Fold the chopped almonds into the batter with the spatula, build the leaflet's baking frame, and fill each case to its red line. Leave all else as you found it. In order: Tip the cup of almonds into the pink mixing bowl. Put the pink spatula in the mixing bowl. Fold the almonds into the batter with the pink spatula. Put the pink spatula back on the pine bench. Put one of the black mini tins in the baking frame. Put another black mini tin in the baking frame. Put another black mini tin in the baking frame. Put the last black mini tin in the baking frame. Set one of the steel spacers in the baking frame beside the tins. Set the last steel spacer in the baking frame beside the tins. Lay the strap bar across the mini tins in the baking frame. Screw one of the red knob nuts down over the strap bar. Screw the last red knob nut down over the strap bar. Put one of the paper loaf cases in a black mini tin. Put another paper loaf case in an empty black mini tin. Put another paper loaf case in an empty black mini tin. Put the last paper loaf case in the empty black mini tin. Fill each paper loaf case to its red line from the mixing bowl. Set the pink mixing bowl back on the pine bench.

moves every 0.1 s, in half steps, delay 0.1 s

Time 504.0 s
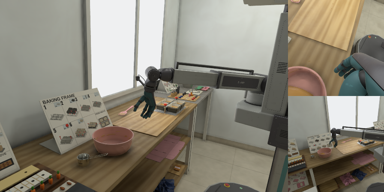C514 R495592512446578468552560560066t515507622i521588623m504589623r488589619l472589604e534538516

hold
hold
hold
hold
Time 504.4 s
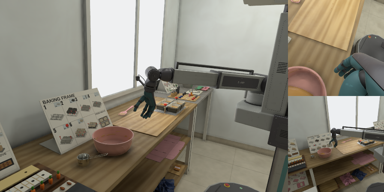C514 R495591512446578468552560560066t515507622i521588623m504589623r488589619l472589604e534538516

done
